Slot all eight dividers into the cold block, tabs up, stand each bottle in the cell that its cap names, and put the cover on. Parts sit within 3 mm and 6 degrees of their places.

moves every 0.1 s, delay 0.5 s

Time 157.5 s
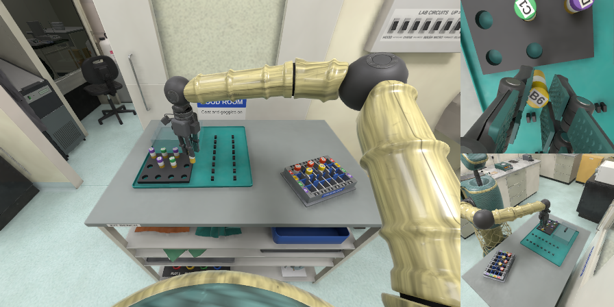C541 R471610377500600501543500590019e586534339 E511542

R552495497
R553494497e544503477
R552494497e543505476
R552494497
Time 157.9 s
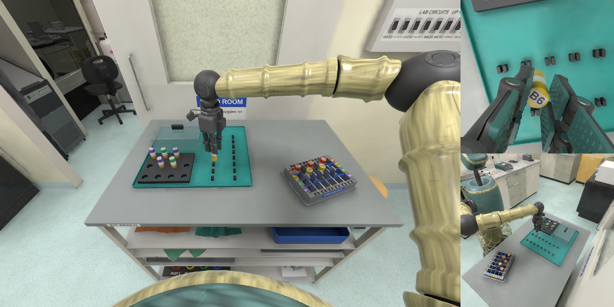C541 R493606376500600500543500590019e607532332 E511542

R552494498
R551494497
R551494497
R552494497e535507470
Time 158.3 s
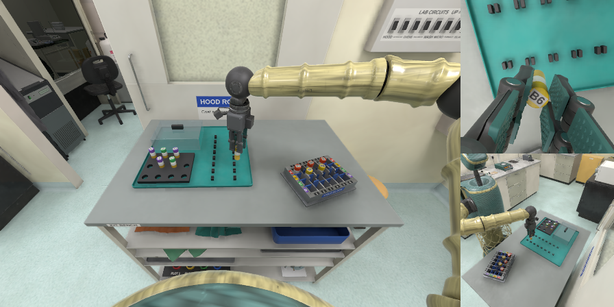C541 R517603374500600500543500590019e627533321 E511542

R552494497e533509470
R552494498e530508469
R551494498e528508469
R551494497
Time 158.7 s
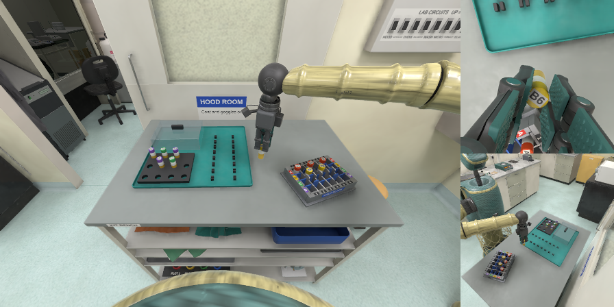C541 R540601373500600500543500590019e644534308 E511542

R551494497
R552495497
R551497497
R549501498
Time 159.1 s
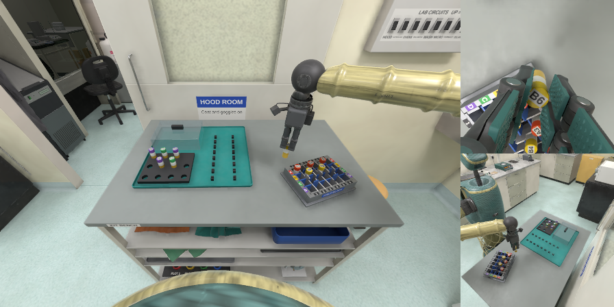C541 R563598372499600500543500590019e658538294 E511542

R545504498e517513475
R536509498
R525512498
R513512500
